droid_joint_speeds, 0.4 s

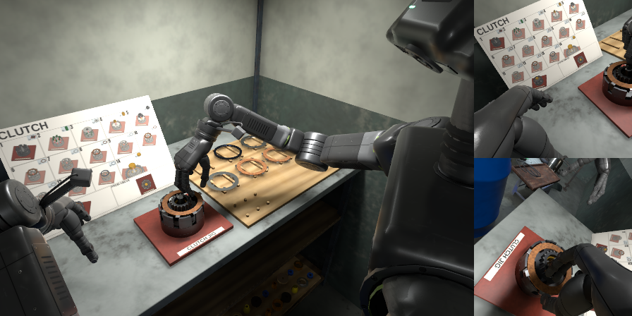R joints 61 30 -36 90 72 -90 -29, 538 -137 860, -3 -6 -100, 35 94 -7, 25, tips 15 27 124, 24 67 125, 6 67 125, -10 40 66, -21 39 59. L joints 59 22 -19 84 58 -91 4, 593 148 901, -17 -30 -94, -87 49 0, 96, tips 15 12 123, 21 -106 124, 4 -106 125, -13 -107 122, -28 -104 102. Torso joints 210. Base. Camera 132 371 1349, 41 -74 -52, -87 -50 2

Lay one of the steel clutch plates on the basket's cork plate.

[-0.40, 0.13, 0.37, 0.10, 0.34, 0.41, -0.36, 0.74, 0.000, 0.000, 0.000, 0.000, 0.000, 0.000, 0.000, 0.000, 0.000, 0.000, 0.000, 0.000, 0.000, 0.000, 0.000, 0.00, 0.00, 0.00, 0.00, 0.00, 0.00, 0.00, 0.00, 0.000, 0.000, 0.000, 0.000, 0.000, 0.000, 0.000, 0.000, 0.000, 0.000, 0.000, 0.000, 0.000, 0.000, 0.000, 0.000, 0.000, 0.000, 0.000]
